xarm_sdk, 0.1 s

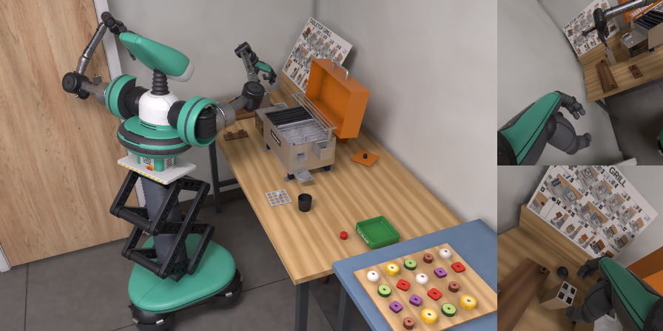R 683 -84 217, 0 0 -100, 79 -61 0, 61, tips 15 9 125, 24 85 126, 6 85 126, -10 40 66, -22 39 60. L 306 367 402, 0 0 -100, -94 34 0, 35, tips 15 -22 124, 24 -72 126, 6 -72 125, -10 -41 66, -22 -39 60. Base. Camera -1128 -1292 1265, 66 48 -58, 57 -82 -4
right.set_servo_cartesian([683.2, -83.8, 216.7, -179.8, 0.0, 52.2])
right.set_gripper_position(543)
right.move_thumb(14.7, 8.5, 124.8)
right.move_index(23.5, 84.8, 125.6)
right.move_middle(6.0, 84.8, 125.6)
right.move_ring(-10.1, 40.1, 66.0)
right.move_little(-21.6, 39.1, 59.7)
left.set_servo_cartesian([305.6, 367.1, 401.8, 179.9, -0.3, -109.7])
left.set_gripper_position(313)
left.move_thumb(15.3, -21.5, 124.3)
left.move_index(23.8, -71.9, 125.7)
left.move_middle(6.3, -71.8, 125.4)
left.move_ring(-10.2, -40.6, 66.3)
left.move_little(-21.6, -38.7, 59.5)
base.move(0.0, 0.0, 0.0)

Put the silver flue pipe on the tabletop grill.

right.set_servo_cartesian([684.5, -84.6, 211.2, -179.8, 0.0, 52.1])
right.set_gripper_position(544)
right.move_thumb(14.7, 8.6, 124.8)
right.move_index(23.5, 85.0, 125.6)
right.move_middle(6.0, 85.0, 125.7)
right.move_ring(-10.1, 40.2, 65.5)
right.move_little(-21.6, 39.5, 59.2)
left.set_servo_cartesian([305.4, 367.0, 401.9, 179.9, -0.3, -109.7])
left.set_gripper_position(314)
left.move_thumb(15.4, -20.9, 124.4)
left.move_index(23.7, -72.0, 125.7)
left.move_middle(6.3, -71.9, 125.3)
left.move_ring(-10.2, -40.7, 65.8)
left.move_little(-21.3, -38.7, 59.6)
base.move(0.0, 0.1, 0.0)
